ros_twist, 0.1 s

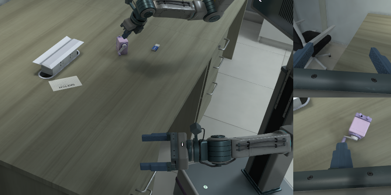R 487 -516 138, 22 -45 -87, -90 -43 0, 0. L 696 251 206, 91 -39 -16, -40 -91 -6, 110. Camera 1055 957 1013, -35 -71 -61, -93 37 10

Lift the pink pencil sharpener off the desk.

right_twist: {linear: {x: -0.026, y: -0.011, z: -0.010}, angular: {x: 0.00, y: 0.01, z: -0.73}}
right_gripper: {position: 0.040}
left_twist: {linear: {x: 0.000, y: 0.000, z: 0.000}, angular: {x: 0.00, y: 0.00, z: 0.00}}
left_gripper: {position: 0.110}
